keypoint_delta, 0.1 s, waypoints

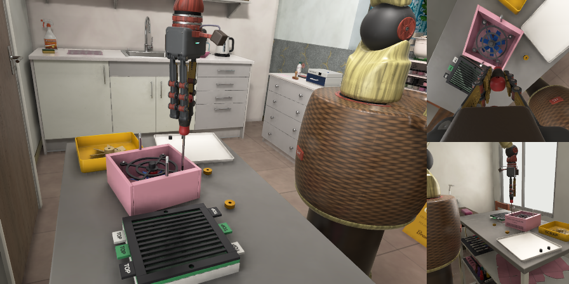R -54 197 684, 0 100 -1, 46 1 89, 29. Camera 434, 3 37 93, 100 -7 0

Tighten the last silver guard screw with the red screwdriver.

R501506500489500524513500480
